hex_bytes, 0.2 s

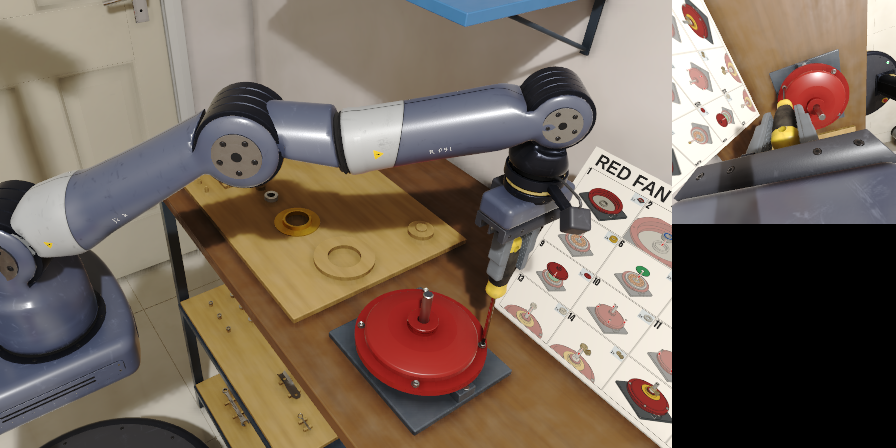R 238 505 567, -1 100 1, -84 0 -54, 31. Base. Camera 715, 2 62 79, 100 -3 0

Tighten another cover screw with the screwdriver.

7FE80580D800800800CD5800800800
